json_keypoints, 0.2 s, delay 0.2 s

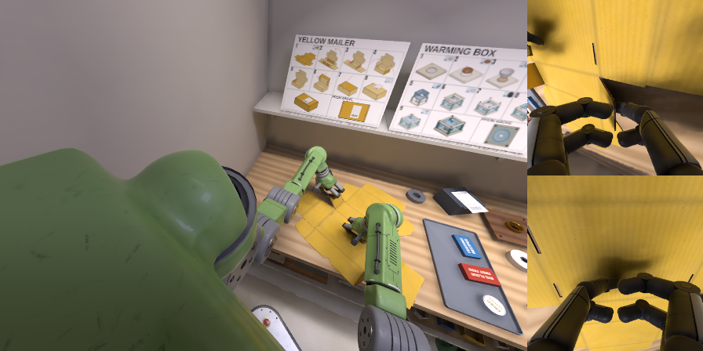R 594 103 18, 21 10 -97, -9 99 8, 0, tips 0 0 146, 18 11 108, -18 11 108, -18 -11 108. L 663 294 34, 26 -45 -85, -3 88 -47, 0, tips 0 1 147, 18 -11 108, -18 -11 108, -18 11 108. Base. Head 54 46. Camera 77 65 740, 40 56 -72, 81 -58 0
{"right": {"points": [569.0, 91.6, 134.3, 594.8, 93.5, 16.7, 593.0, 113.4, 18.4], "thumb": [0.2, 0.4, 145.7], "index": [18.4, 11.1, 107.9], "middle": [-18.4, 11.0, 108.2], "ring": [-18.4, -11.0, 108.2]}, "left": {"points": [631.5, 348.0, 137.1, 662.5, 303.1, 29.8, 663.1, 285.4, 39.2], "thumb": [0.2, 0.7, 147.1], "index": [18.4, -11.3, 108.1], "middle": [-18.4, -10.8, 107.8], "ring": [-18.4, 11.5, 108.3]}, "base": [0.0, 0.0, 0.000], "head": [0.946, 0.808]}

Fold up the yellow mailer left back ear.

{"right": {"points": [566.8, 91.0, 116.6, 590.5, 87.4, -1.8, 587.9, 115.8, 0.2], "thumb": [6.1, -14.1, 153.0], "index": [18.4, 11.9, 108.5], "middle": [-18.4, 10.8, 107.8], "ring": [-18.4, -10.8, 107.8]}, "left": {"points": [637.5, 295.9, 159.9, 668.2, 250.3, 52.7, 668.7, 232.7, 62.3], "thumb": [0.2, 0.2, 146.9], "index": [18.4, -11.8, 108.5], "middle": [-18.4, -10.9, 107.7], "ring": [-18.4, 11.1, 109.1]}, "base": [0.1, 0.0, 0.000]}
